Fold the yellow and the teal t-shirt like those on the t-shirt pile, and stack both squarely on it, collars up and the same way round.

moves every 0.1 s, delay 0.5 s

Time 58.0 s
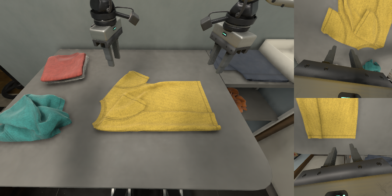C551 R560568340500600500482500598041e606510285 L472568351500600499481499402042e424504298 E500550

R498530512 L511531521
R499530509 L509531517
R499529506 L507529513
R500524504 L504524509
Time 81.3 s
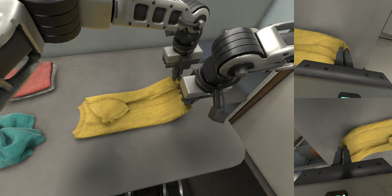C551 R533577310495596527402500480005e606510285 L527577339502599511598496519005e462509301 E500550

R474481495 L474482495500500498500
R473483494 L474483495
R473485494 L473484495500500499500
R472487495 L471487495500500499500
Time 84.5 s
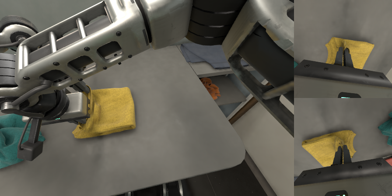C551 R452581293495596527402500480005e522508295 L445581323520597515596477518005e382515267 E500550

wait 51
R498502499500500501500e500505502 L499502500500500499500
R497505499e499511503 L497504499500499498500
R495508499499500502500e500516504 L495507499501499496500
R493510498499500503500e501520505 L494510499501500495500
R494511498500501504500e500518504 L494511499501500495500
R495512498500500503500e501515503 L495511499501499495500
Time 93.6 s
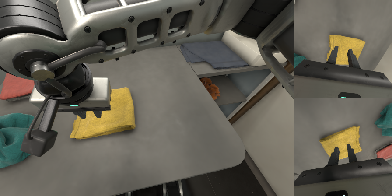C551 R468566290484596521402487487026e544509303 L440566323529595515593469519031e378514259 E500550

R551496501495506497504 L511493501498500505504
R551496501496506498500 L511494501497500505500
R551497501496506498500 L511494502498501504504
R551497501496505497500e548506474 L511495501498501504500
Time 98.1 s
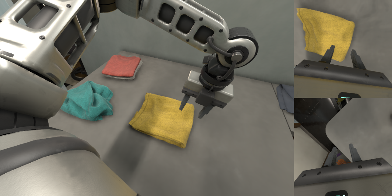C546 R582560247500600501435499576039e621522189 L537583309487599506590514460052e480503328 E536546

hold
hold
hold
hold
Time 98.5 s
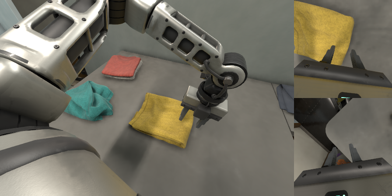C546 R582560247500600501435499576039e622522189 L537592308488599506590514460049e483507329 E536546

L500504500
L500508500
L500510500
L500509500
L500507500
L500504500
L500503500
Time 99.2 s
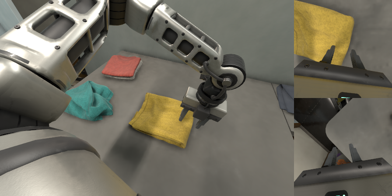C546 R582560247500600501435499576039e622522189 L537592308488599506591514460049e483508329 E536546

L500503500
hold
hold
hold
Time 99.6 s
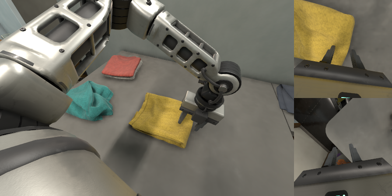C546 R582560247500600501435499576039e622522189 L537596308488599506591514460049e484510329 E536546

hold
L500501500
hold
L500502501
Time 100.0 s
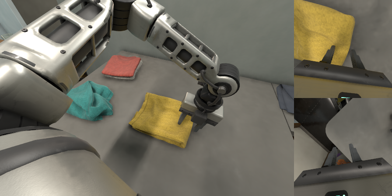C546 R582560247500600501435499576039e622522189 L537597308488599506591514460049e484511329 E536546

L500502501500500500496
hold
L499501500500500500495
L498502500
L498502501500500500496
L498501501
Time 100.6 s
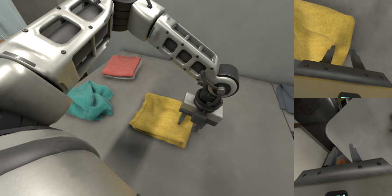C546 R582560247500600501435499576039e622522189 L537598308488599506591514460046e484511329 E536546

L498502501500500500496
L498502501
L498502500500500500496
L498502501
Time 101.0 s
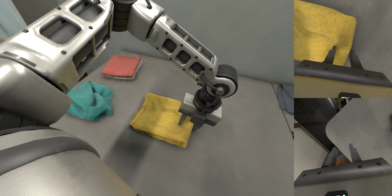C546 R582560247500600501435499576039e622522189 L537598309488599506591514460037e484511329 E536546

L498502501500500500495
L498503501
L498503501499500500496
hold
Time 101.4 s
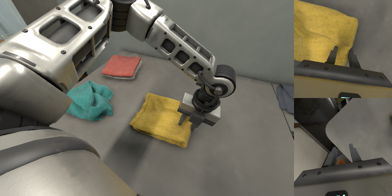C546 R582560247500600501435499576039e622522189 L536598309488599506590514460030e483511329 E536546

L498502501500500500495
hold
L498503501500500500494
L498503501
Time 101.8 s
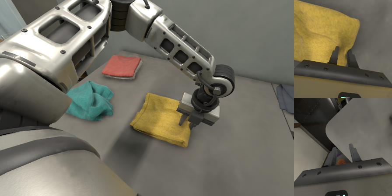C546 R582560247500600501435499576039e622522189 L536598309487599506590514460022e483511330 E536546

L497503501500500500495
L497502501
L497502501500500500496
hold
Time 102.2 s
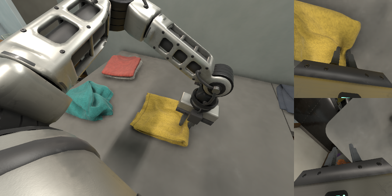C546 R582560247500600501435499576039e622522189 L535598309487599506590514459014e482511330 E536546

L498503501
L497503501
hold
hold
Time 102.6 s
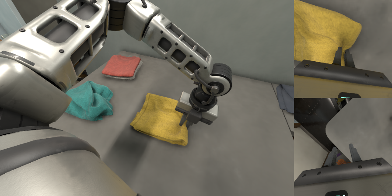C546 R582560247500600501435499576039e622522189 L534598310488599506590514459008e482511330 E536546

hold
hold
hold
L498495501499500499500
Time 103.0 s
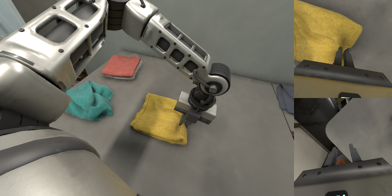C546 R582560247500600501435499576039e622522189 L534598310488599506590514459008e481511330 E536546

L497489501498500497500
L496483502498500495500
L496477502497500494500
L495473503497499494500
L494471504497499494500
L493469504498498497500
L492469506499496499500
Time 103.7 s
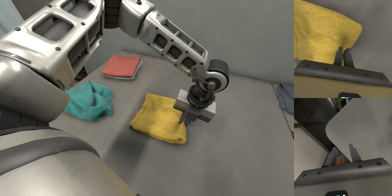C546 R582560247500600501435499576039e622522189 L533595310491599504591510459007e476509331 E536546

L491470507500496500500
L491470508500496500500
L490471509500496500500
L490471510500496500500e483489495
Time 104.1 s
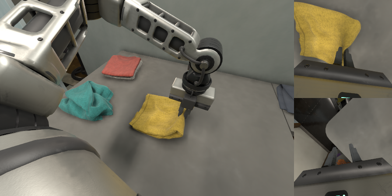C546 R582560247500600501435499576039e622522189 L530583312500600500592500460007e464504332 E536546

L490472512500497501500e485488494
L489472512500497501500
L489473512500496500500
L489473513500496500500
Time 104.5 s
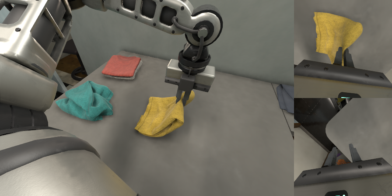C546 R582560247500600501435499576039e622522189 L526569315500600500594500466007e456500330 E536546

L489475512
L490478511500498500500
L492483509500498500500
L495488507500498500500
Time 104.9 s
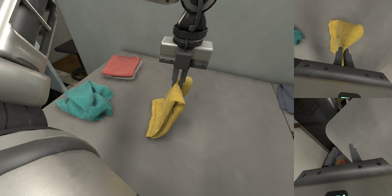C546 R582560247500600501435499576039e622522189 L522558319500600500595500470007e451496328 E536546

L497494504
L499498501
hold
hold
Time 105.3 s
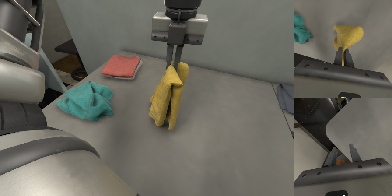C546 R582560247500600501435499576039e622522189 L517547324500600500597500474007e445495327 E536546

hold
hold
hold
hold
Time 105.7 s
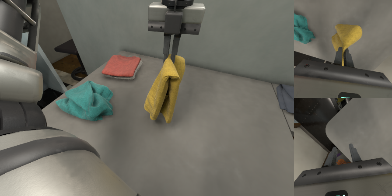C546 R582560247500600501435499576039e622522189 L516544326500600500597500476007e444494326 E536546

hold
hold
hold
hold
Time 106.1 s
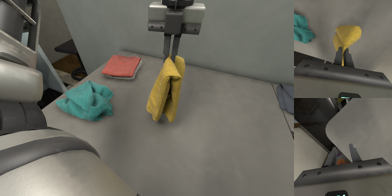C546 R582560247500600501435499576039e622522189 L516544326500600500597500476007e444494326 E536546

hold
hold
hold
hold
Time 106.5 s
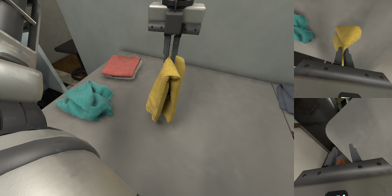C546 R582560247500600501435499576039e622522189 L516544326500600500597500476007e444494326 E536546

hold
hold
hold
hold
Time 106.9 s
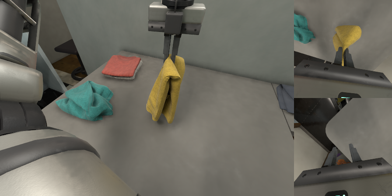C546 R582560247500600501435499576039e622522189 L516544326500600500597500476007e444494326 E536546

hold
L499498504500497499500
L498497509501494498500
L497496513501491497500
L497495516501489495500
L495495520501488494500
L494494522501487494500
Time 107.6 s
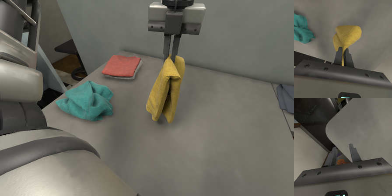C546 R582560247500600501435499576039e622522189 L516544326500600500597499476007e443494326 E536546

L494494523502486494500
L493495523502485494500
L492496523501485494500
L492496524501486494500e489502497
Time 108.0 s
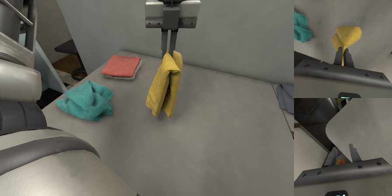C546 R582560247500600501435499576039e622522189 L515542333506600502599494490007e439496326 E536546

L492496524502486494500
L491496525502486494500
L490497525501486494500
L490497525501486494500
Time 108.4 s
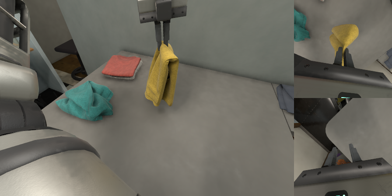C546 R582560247500600501435499576039e622522189 L511540343515599506598485512007e433498325 E536546

L490498525502486494500
L490498526502486494500
L489499526501486494500
L488499527502486494500
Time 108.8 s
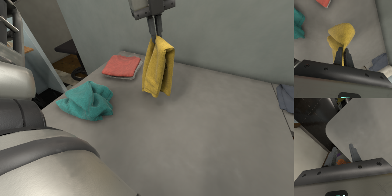C546 R582560247500600501435499576039e622522189 L508538354522597512592475532007e428500324 E536546

L487500528504486495500
L487500530506486496500
L486500531507487496500
L484500531507487496500e493503497
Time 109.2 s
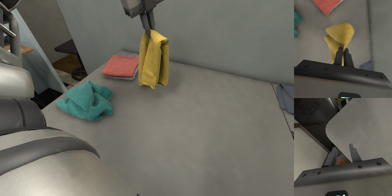C546 R582560247500600501435499576039e622522189 L503537365528594519580466550007e424503324 E536546

L483501531507487496500e494502497
L483500531508488496500
L482501531507488496500
L482502531507488496500
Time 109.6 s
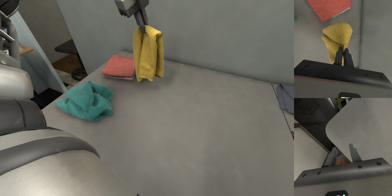C546 R582560247500600501435499576039e622522189 L497537378529590531565457563007e422506323 E536546

L482502531507488496500
L482502530506488496500
L482502530506489497500
L482502530506489497500
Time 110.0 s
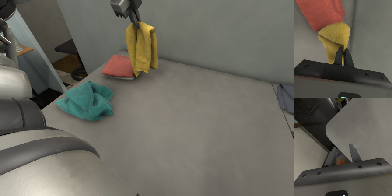C546 R582560247500600501435499576039e622522189 L491537390527585545552448568007e420507322 E536546

L481502530506489496500
L481503529506489496500e503500502
L482503527506490497500
L485502524505492498500
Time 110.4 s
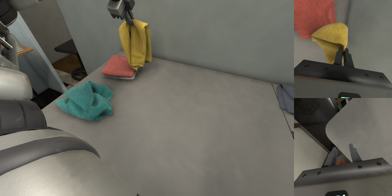C546 R582560247500600501435499576039e622522189 L481539405522578558533438571007e419510323 E536546

L488502519504493498500
L491501514503495498500
L495501507502497499500
hold
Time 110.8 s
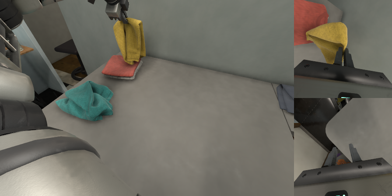C546 R582560247500600501435499576039e622522189 L473540418516572568518430569007e421510324 E536546

hold
hold
hold
hold
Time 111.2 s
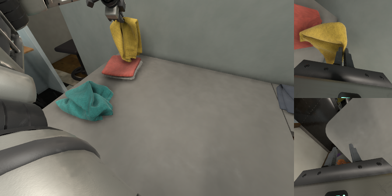C546 R582560247500600501435499576039e622522189 L468541425512568573510426567007e422511325 E536546

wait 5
L499500499497500501500
L499500497495500501500
L500499496493500501500
L499499495491500501500
L499500494489500502500
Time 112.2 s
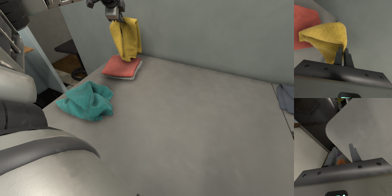C546 R582560247500600501435499576039e622522189 L468541425511567573510426566007e422511325 E536546

L499500493487500502500
L499500493487500502500
L498500493488500502500
L498500493488500502500
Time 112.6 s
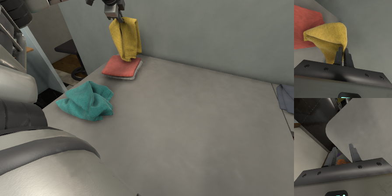C546 R582560247500600501435499576039e622522189 L468541424510575566511434574007e425510326 E536546

L499500493487500502500
L499499493488500502500
L499500494490501502500
L499500496492500502500
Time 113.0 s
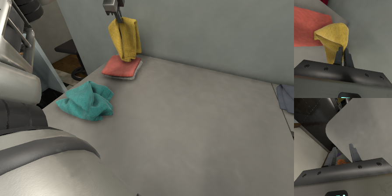C546 R582560247500600501435499576039e622522189 L467541421508586550513449585007e433507329 E536546

L500500497494500502500
L500500498
L499500499499500500500
hold
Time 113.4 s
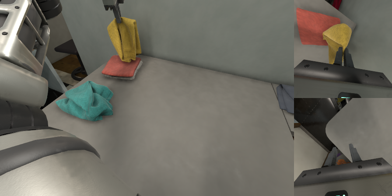C546 R582560247500600501435499576039e622522189 L466541418506594534515465593007e444506332 E536546

hold
hold
hold
hold
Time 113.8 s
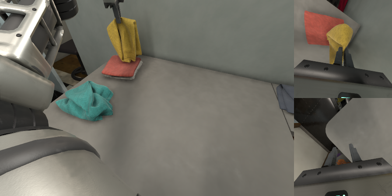C546 R582560247500600501435499576039e622522189 L466541417504596529515471594007e450507333 E536546

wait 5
L505499494499500500500
L510498488498501500500
L514497482498502500500
L518498478498502501500
L520498474497502501500
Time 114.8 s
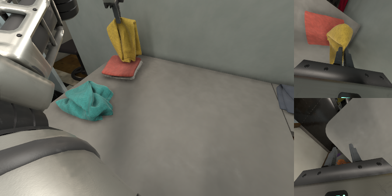C546 R582560247500600501435499576039e622522189 L466541417504596529515471594007e450507333 E536546

L522497471496503501500
L522497469496503500500e490491494
L522498468496503500500
L521498468496503501500
